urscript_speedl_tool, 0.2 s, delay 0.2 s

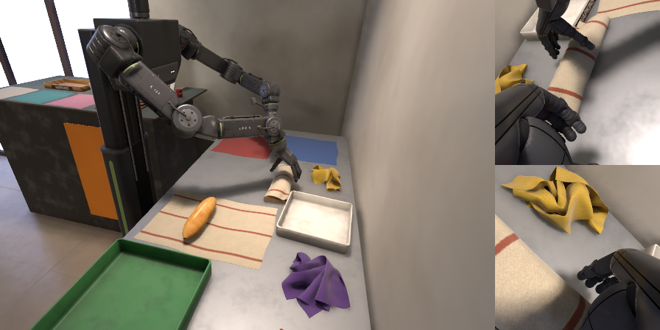R 156 530 919, -17 98 5, 95 18 -25, 81, tips 13 -10 103, 18 89 104, 4 89 105, -11 89 102, -24 87 86. L 97 471 1127, -25 97 6, -48 -18 86, 32, tips 13 -17 104, 17 -61 105, 3 -62 106, -10 -63 102, -23 -64 92. Base. Camera 1383, 1 48 88, 100 -3 0

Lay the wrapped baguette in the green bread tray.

speedl(in_tool([0.002, 0.011, 0.036, 0.00, 0.00, 0.00]), a=5) # right
rq_move(0) # right
set_thumb([0.000, 0.000, 0.000]) # right
set_index([0.000, 0.000, 0.000]) # right
set_middle([0.000, 0.000, 0.000]) # right
set_ring([0.000, 0.000, 0.000]) # right
set_little([0.000, 0.000, 0.000]) # right
speedl(in_tool([0.000, 0.000, 0.000, 0.00, 0.00, 0.00]), a=5) # left
rq_move(153) # left
set_thumb([0.000, 0.000, 0.000]) # left
set_index([0.000, 0.000, 0.000]) # left
set_middle([0.000, 0.000, 0.000]) # left
set_ring([0.000, 0.000, 0.000]) # left
set_little([0.000, 0.000, 0.000]) # left
set_base([0.000, 0.000, 0.00])
